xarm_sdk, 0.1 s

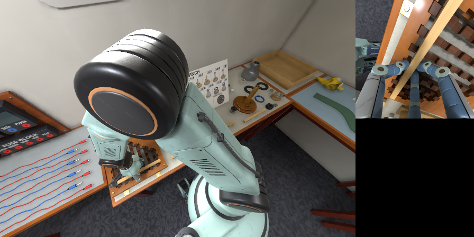R 234 302 39, -4 -2 -100, 100 -3 -4, 16, tips 0 -21 147, 10 7 146, -13 8 147. Base. Camera 34 176 693, 48 -27 -83, -48 -88 0
arm.set_servo_cartesian([233.7, 301.8, 38.6, -177.9, 1.3, 88.5])
arm.set_gripper_position(97)
arm.move_thumb(0.0, -21.1, 146.9)
arm.move_index(9.6, 6.7, 146.0)
arm.move_middle(-13.5, 7.7, 146.7)
base.move(0.0, 0.0, 0.0)

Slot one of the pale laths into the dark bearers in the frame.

arm.set_servo_cartesian([233.6, 301.8, 37.0, -177.9, 1.3, 88.9])
arm.set_gripper_position(79)
arm.move_thumb(0.0, -18.5, 146.0)
arm.move_index(8.8, 5.1, 145.5)
arm.move_middle(-13.1, 6.4, 146.3)
base.move(0.0, -0.1, 0.0)
